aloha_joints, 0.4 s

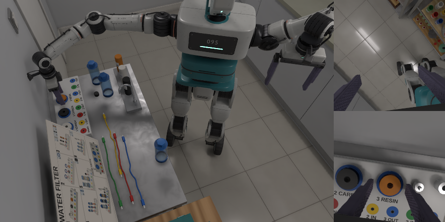R joints 97 85 -110 53 99 -80 25, 336 -724 908, 0 0 -100, -85 -53 0, 72. L joints -7 129 39 109 137 -99 39, 326 297 1228, 0 0 -100, 0 -100 0, 128. Torso joints 395. Base. Camera 1058 -17 1962, -57 -11 -81, -20 98 0
[-0.116, 2.259, 0.675, 1.900, 2.393, -1.735, 0.687, 1.00, 1.689, 1.478, -1.925, 0.920, 1.729, -1.391, 0.435, 0.56, 0.395, 0.000, 0.000, 0.000]

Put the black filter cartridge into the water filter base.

[-0.120, 2.262, 0.676, 1.898, 2.393, -1.734, 0.686, 1.00, 1.795, 1.687, -1.805, 1.312, 1.554, -1.554, 0.639, 0.45, 0.395, 0.000, 0.000, 0.000]
